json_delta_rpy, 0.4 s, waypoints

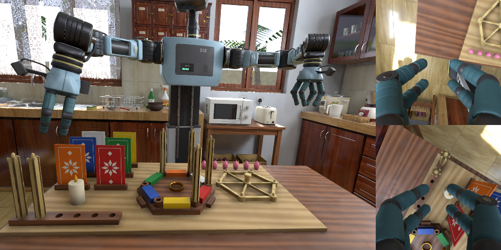R 571 -458 243, 8 -23 -97, -94 -34 1, 25, tips 19 -21 131, 19 20 131, -19 20 131, -19 -21 131. L 445 372 304, 0 0 -100, 0 -100 0, 32, tips 19 24 131, 19 -24 131, -19 -24 131, -19 24 131. Base. Camera 1060 -259 347, -95 24 -20, 23 97 4

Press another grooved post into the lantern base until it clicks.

{"right": {"position": {"x": 11.5, "y": -23.1, "z": -72.0}, "rotation": {"roll": -0.7, "pitch": -0.5, "yaw": 0.1}, "thumb": {"thumb_x": -0.3, "thumb_y": 0.5, "thumb_z": 0.0}, "index": {"index_x": 0.0, "index_y": 0.1, "index_z": -0.2}, "middle": {"middle_x": 0.0, "middle_y": -0.2, "middle_z": -0.1}, "ring": {"ring_x": 0.0, "ring_y": -0.3, "ring_z": 0.1}}, "left": {"position": {"x": 0.1, "y": 0.3, "z": -0.3}, "rotation": {"roll": -0.1, "pitch": 0.1, "yaw": 0.0}, "thumb": {"thumb_x": 0.0, "thumb_y": 0.2, "thumb_z": 0.0}, "index": {"index_x": 0.0, "index_y": -0.6, "index_z": 0.0}, "middle": {"middle_x": 0.0, "middle_y": -0.6, "middle_z": 0.0}, "ring": {"ring_x": 0.0, "ring_y": -0.3, "ring_z": 0.4}}, "base": {"forward": 0.0, "left": -0.1, "turn_left": 0.0}}
